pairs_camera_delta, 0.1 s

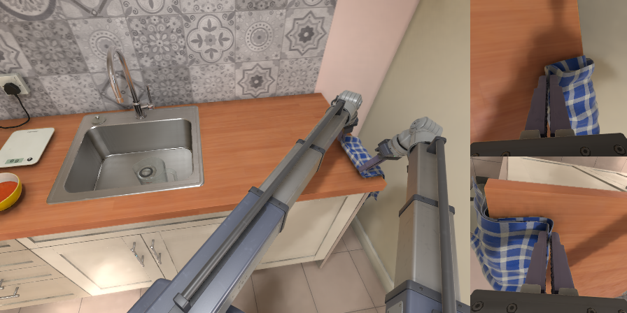R 465 44 912, -33 50 80, -93 -4 -36, 5. L 433 -78 1031, 25 43 87, 96 -25 -15, 3. Camera 1630, 0 -70 -72

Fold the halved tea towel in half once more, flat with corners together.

R: position x=-42 y=+6 z=-4 rotation rx=+0.4 ry=+1.4 rz=-0.7 grip=+2 | L: position x=-42 y=+5 z=-2 rotation rx=-1.1 ry=-1.1 rz=+0.4 grip=-3
